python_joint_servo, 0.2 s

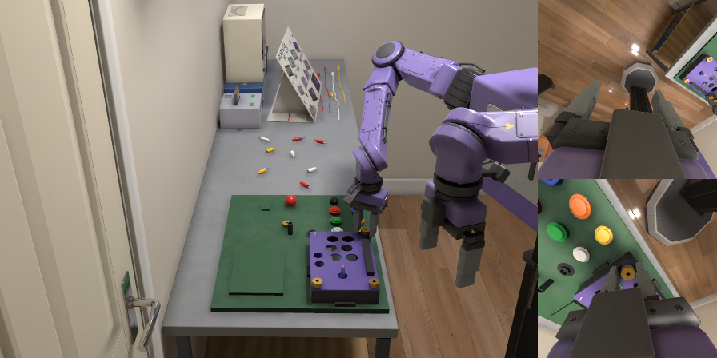R joints 116 85 28 139 -95 -77 -143, 297 -294 77, 0 0 -100, -68 73 -1, 32. L joints 162 42 30 112 -18 -93 65, 439 242 392, 0 0 -100, 0 -100 0, 94. Torso joints 827. Base. Camera 939 897 982, -27 -83 -49, -95 32 -2
right.servo_j([2.033, 1.482, 0.488, 2.419, -1.663, -1.351, -2.494])
right.gripper.move(0.032)
left.servo_j([2.833, 0.725, 0.530, 1.947, -0.310, -1.626, 1.141])
left.gripper.move(0.094)
torso.move(0.827)
base.move(0.000, 0.000, 0.000)

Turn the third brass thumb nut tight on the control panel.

right.servo_j([2.033, 1.474, 0.486, 2.418, -1.662, -1.348, -2.071])
right.gripper.move(0.000)
left.servo_j([2.832, 0.724, 0.531, 1.946, -0.310, -1.626, 1.141])
